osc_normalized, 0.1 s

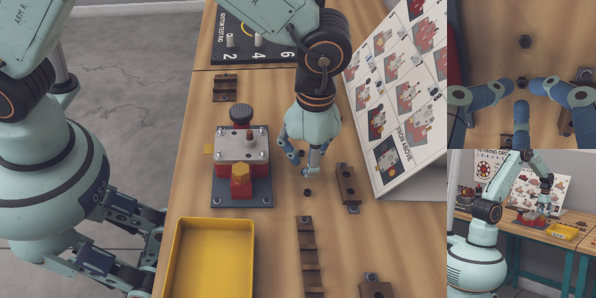R 515 -4 853, 0 1 -100, 95 -32 0, 19, tips 0 -18 146, 15 9 147, -15 9 147. Base. Camera 467 -460 1359, -16 67 -72, 98 17 -7

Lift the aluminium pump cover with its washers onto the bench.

[0.002, 0.005, 0.064, 0.000, 0.000, 0.125, 0.53, 0.000, -0.013, 0.000, 0.012, 0.006, 0.000, -0.013, 0.006, 0.000, 0.000, 0.000, 0.000]
